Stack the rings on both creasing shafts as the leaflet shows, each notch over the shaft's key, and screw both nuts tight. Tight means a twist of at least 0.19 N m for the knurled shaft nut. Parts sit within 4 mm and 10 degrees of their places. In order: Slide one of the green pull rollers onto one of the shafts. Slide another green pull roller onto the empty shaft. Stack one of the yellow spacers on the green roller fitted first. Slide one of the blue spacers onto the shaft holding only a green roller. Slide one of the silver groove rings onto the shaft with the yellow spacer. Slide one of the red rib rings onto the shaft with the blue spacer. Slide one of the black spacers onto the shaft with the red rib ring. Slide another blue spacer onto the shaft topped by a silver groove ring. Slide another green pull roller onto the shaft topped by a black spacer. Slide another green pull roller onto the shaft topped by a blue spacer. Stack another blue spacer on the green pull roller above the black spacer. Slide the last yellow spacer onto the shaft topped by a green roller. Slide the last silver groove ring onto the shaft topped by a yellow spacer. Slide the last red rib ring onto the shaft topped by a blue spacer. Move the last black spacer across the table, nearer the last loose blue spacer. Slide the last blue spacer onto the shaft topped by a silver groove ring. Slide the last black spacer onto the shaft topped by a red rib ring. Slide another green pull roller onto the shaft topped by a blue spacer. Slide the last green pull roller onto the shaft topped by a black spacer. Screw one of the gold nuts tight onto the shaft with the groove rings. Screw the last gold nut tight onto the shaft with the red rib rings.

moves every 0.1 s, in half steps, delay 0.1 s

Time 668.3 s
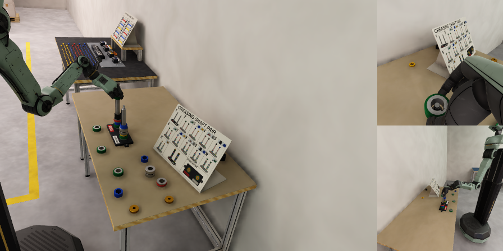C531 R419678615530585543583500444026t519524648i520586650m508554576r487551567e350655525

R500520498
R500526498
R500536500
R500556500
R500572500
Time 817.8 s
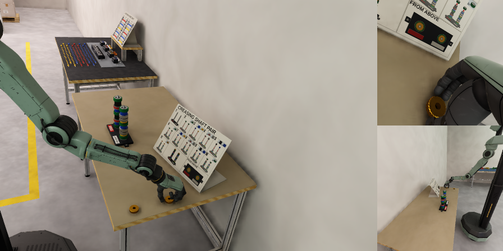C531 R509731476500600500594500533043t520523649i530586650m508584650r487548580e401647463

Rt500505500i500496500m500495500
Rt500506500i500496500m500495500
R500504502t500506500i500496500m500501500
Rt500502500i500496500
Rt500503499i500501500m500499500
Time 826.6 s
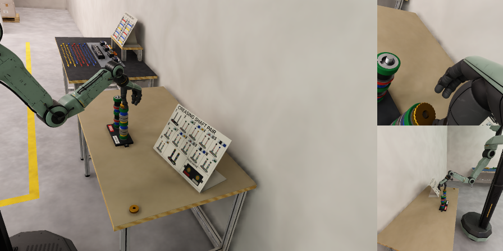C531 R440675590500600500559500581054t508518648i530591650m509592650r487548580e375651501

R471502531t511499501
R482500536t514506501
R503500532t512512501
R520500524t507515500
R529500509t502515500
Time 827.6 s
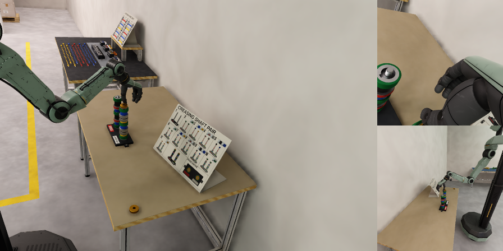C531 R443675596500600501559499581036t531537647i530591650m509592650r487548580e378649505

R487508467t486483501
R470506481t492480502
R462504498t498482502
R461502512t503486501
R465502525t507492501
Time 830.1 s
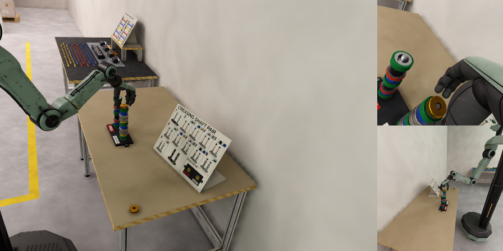C531 R434676587500600500559500581054t519518649i530591650m509592650r487548580e371654498

hold
R510498517500490500500
R517498532500480500500
R503500532500478500500
R487500531502478500500t500506500
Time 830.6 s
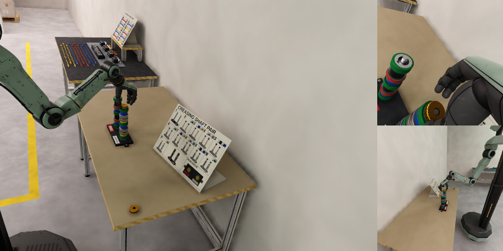C531 R435675591500600500550500586060t519512649i530591650m509592650r487548580e375651502

R483500530502476500500t501512500
R489500531502476498500t501515500
R501500528502478498500t500517500
R514500522500478500500t497517499
R523500512500476500500t494514499
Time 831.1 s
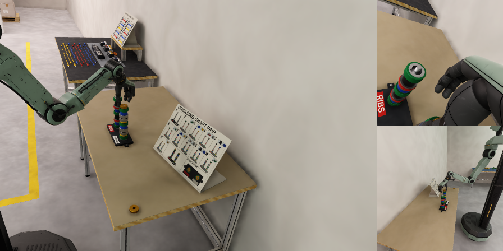C531 R432676598500600500531500595052t525521649i530591650m509592650r487548580e378648506

R528500503502476500500t491508499
R531500493502476500500t489501499
R526500485500474500500t491495500
R516502480500476500500t493490501
R506502477500476500500t496487501
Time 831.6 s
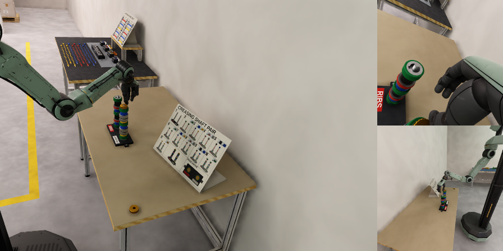C531 R438675599500600500509500600038t517534647i530591650m509592650r487548580e385645507

R495502475500476500500t499485501
R482502476500476500500t502485501
R472502479500478500500t505487501
R466502478500480502500t508490501
R475504469500488502500t510496502
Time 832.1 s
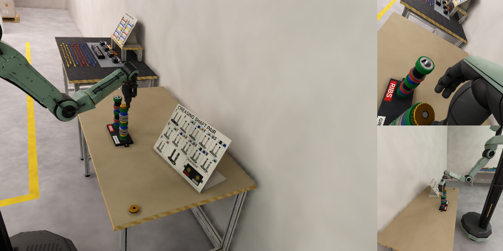C531 R436675593501600501487499599057t510515647i530591650m509592650r487548580e386645505

R492502465500496502500t511501501
R501502476t505505501
R503502490t500506500
Rt498506500
R500500500
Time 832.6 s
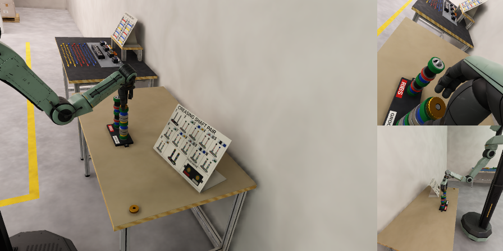C531 R434676587500600501483499598055t521518649i530591650m509592650r487548580e385647502

Rt499501500i500499500m500498500
Rt500504500i500495500m500495500
R500502500t500505500
Rt500505500i500495500m500495500
Rt500505500i500496500m500495500
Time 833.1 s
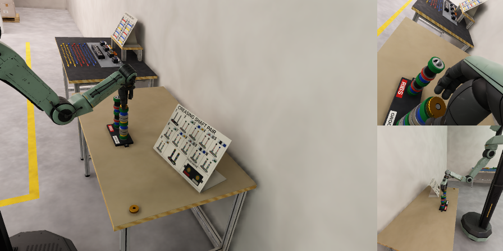C531 R433676587500600501483499599044t520524649i530587650m509588650r487548580e385647502

Rt500505500i500496500m500495500
Rt500505500i500496500m500495500
Rt499500500i500496500m500495500
R500500500500504500500i500496500m500495500
R500502500500530500500i500495500m500500499
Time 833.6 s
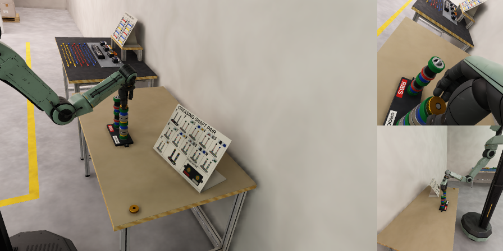C531 R434676587500600501483499599035t520527649i530581650m509581650r487548580e385647502

R500502498498556500500i500495500
R500500498500568500500t501509498i500498499m499496498
R500498498500568498500t502520496i499494498m499489498r500500497
R502500498500554498500t503528492i498489496m499484495r500500496
R502500498500540498500t504528492i498487496m499482493
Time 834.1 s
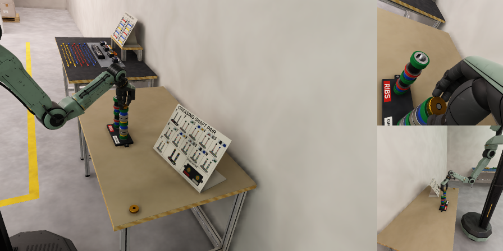C531 R433676587500600500536500593032t518529649i531579650m508582651r487548578e374653498

R502500498500532500500t504528492m499482493r500500497
R502498498498530500500r500500497
R502498498498532500500r500500497
R502500498498532500500r500501497
R502500498498532500500r500501497
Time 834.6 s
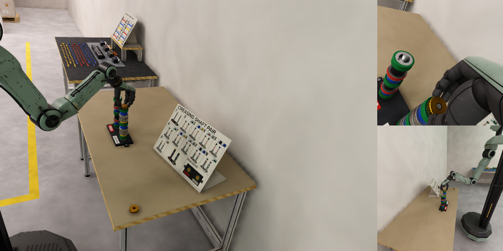C531 R433676588500600501563499578031t518529649i531578649m508582651r487549573e370654498

R502500496500532500500
R502500496498532500500t506528492m499481492r500501497
R504500496498532500500
R502500496498532500500
R502498496498534502500t507528492r500501498
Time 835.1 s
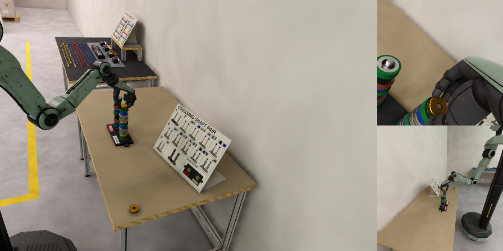C531 R434676588501600501583499556031t517530648i531577649m508582651r487550569e368654500

R502498496498534502500
R503500494498534500500
R503500494498534500500t510528492
R503500494498534502500
R503498494498534502500t513528492m499481492
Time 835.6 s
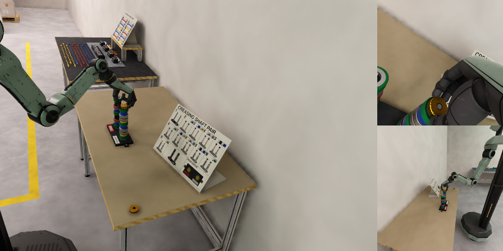C531 R434676588501600501596499529030t514530648i531577649m508582651r487551567e367652505

R503498494498534502500
R503498494500534502500
R501500494498534502500t514529492
R500500496498534502500
R501500494498536502500t516529492i496488496
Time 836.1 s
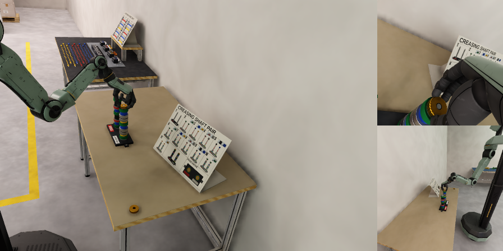C531 R434676587501600501600499499031t513530648i532578649m508581651r487551567e368649511

R500498498500534502500
R500500502500534502500t517529492
R500500504500534502500
R500500504500534502500t519529491i497485496m499485494
R501498508500534502500
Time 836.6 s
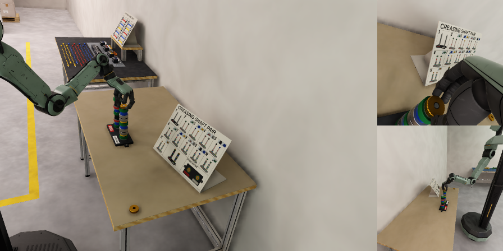C531 R434676586501600500595500469029t513530648i530579650m508578649r487551567e369645517

R501498508500532500500
R501498510500520500500t521529491
Rt521529491i497484494m500495498
hold
hold
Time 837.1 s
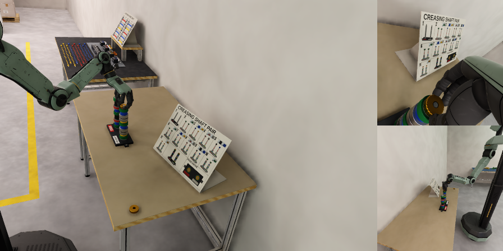C531 R433676586501600500588499453027t517530648i531580650m507574648r487551567e370642521

Rt512522494i498486496m500495498
R505498509t504507499i499495499m500498499
Rt500499500i500500501m500499500
Ri500501500m500501500
R503498506t501500500
Rt502500500i500501500m500501500
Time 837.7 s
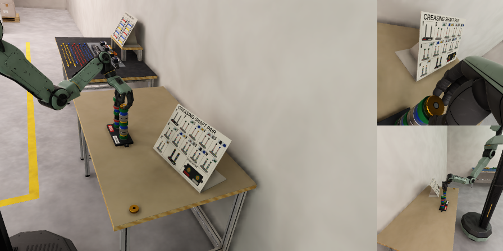C531 R434676586501600500588499452032t516527649i531581650m507576648r487551567e371642521

Rt502499500i500503500m500502500
R502486502t503496500i500507500m501509500r500499504
R506466499502496500500t503493500i500509500m501515501r500497507
R522462486508486499500t503493500i500508500m501514501r500497508
R544472466517474494500t501497500i500504500m501507501r500499507
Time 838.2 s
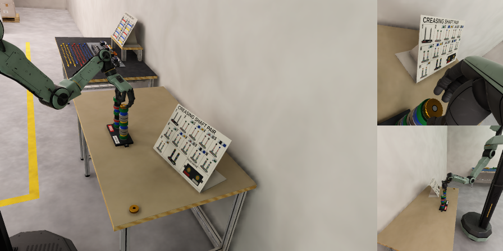C531 R435671586501600502589500454048t519521649i531589650m507588649r487549572e372643520

R561486452525462491500r500500505
R572500443531456491500t500501500r500500504
R574508441533456493500r500500502
R570512443531460495500
R566514447530464497500
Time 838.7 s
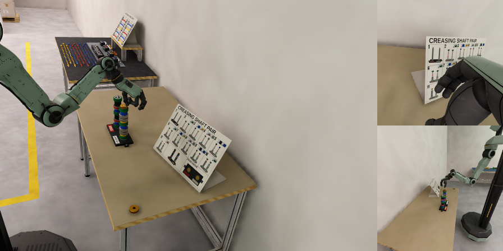C531 R453669574502596528599501490053t520520649i531592650m508592650r487548579e373654495

R564516446528466499500
R562518444528468501500
R561520438528472501500
R560524430526476503500
R556530421524478504500
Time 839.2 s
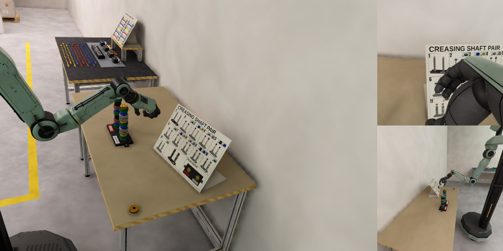C531 R470674559489586550598500520053t520520649i531592650m508592650r487548579e377656481

R546536408520488504500
R531540395512500503500
R508542388502516500500
R485542390494530497500
R469542392486540499500
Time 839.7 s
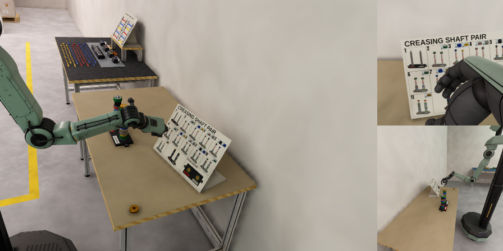C531 R478684532488580559598500521053t520520649i531592650m508592650r487548579e371659470

R461542395480546500500
R460540399474548501500
R462538398470548503500
R471538396469546505500
R479538395469540509500
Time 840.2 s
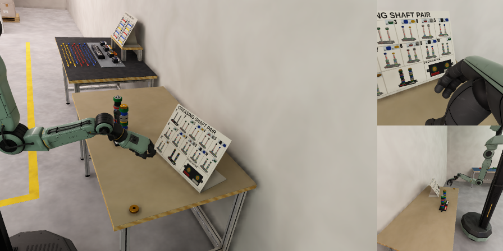C531 R469695502509591541597500477053t520520649i531592650m508592650r487548579e349663466

R491536392467534511500
R501536392467526513500
R513540393468518515500
R521542398470512513500
R523544414475506511500
